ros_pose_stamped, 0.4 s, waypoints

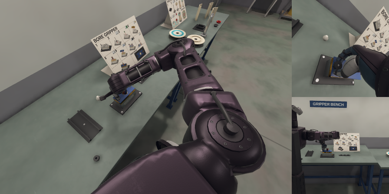R 486 -123 99, -10 1 -100, 99 -10 -10, 25, tips 11 18 105, 21 55 105, 8 55 106, -8 33 49, -18 34 44. Base. Camera 108 -45 618, 45 -33 -83, -60 -80 0
pose: {position: {x: 0.4857, y: -0.1227, z: 0.0985}, orientation: {x: -0.740, y: -0.671, z: 0.033, w: 0.038}}
gripper: {position: 0.0245}
thumb: {thumb_x: 0.0109, thumb_y: 0.0180, thumb_z: 0.1046}
index: {index_x: 0.0207, index_y: 0.0547, index_z: 0.1049}
middle: {middle_x: 0.0078, middle_y: 0.0555, middle_z: 0.1057}
ring: {ring_x: -0.0080, ring_y: 0.0333, ring_z: 0.0491}
little: {little_x: -0.0184, little_y: 0.0339, little_z: 0.0444}
base: {forward: 0.0000, left: 0.0000, turn_left: 0.000}

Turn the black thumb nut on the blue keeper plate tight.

pose: {position: {x: 0.4853, y: -0.1224, z: 0.0981}, orientation: {x: -0.739, y: -0.672, z: 0.033, w: 0.038}}
gripper: {position: 0.0297}
thumb: {thumb_x: 0.0126, thumb_y: 0.0177, thumb_z: 0.1046}
index: {index_x: 0.0205, index_y: 0.0595, index_z: 0.1051}
middle: {middle_x: 0.0051, middle_y: 0.0601, middle_z: 0.1049}
ring: {ring_x: -0.0080, ring_y: 0.0333, ring_z: 0.0534}
little: {little_x: -0.0183, little_y: 0.0336, little_z: 0.0453}
base: {forward: 0.0000, left: 0.0002, turn_left: 0.000}
